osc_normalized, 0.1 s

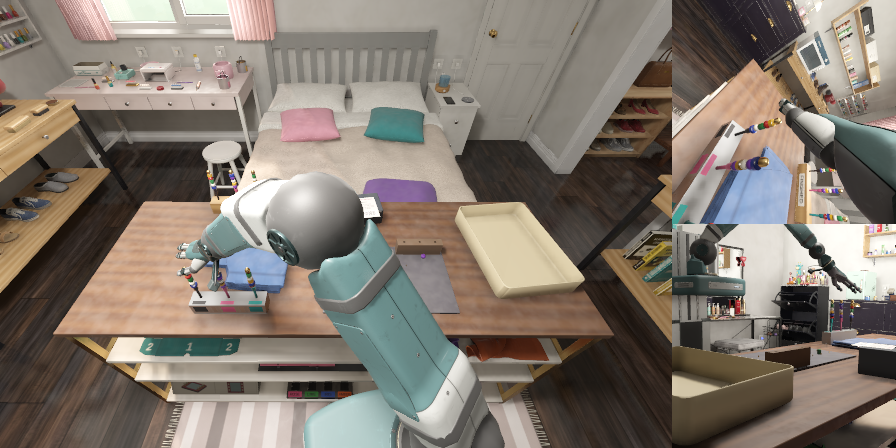R 511 417 1041, 31 -12 -94, 43 90 2, 38, tips 69 95 71, 27 142 98, 4 153 102. Base. Head -8 47. Camera -7 162 1680, 69 -10 -71, -14 -99 0

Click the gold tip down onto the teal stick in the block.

[0.002, -0.021, -0.015, 0.070, -0.001, -0.061, 0.12, 0.009, -0.007, -0.002, 0.000, 0.000, 0.000, 0.000, 0.000, 0.000, 0.000, 0.000, 0.000, 0.000, 0.000]
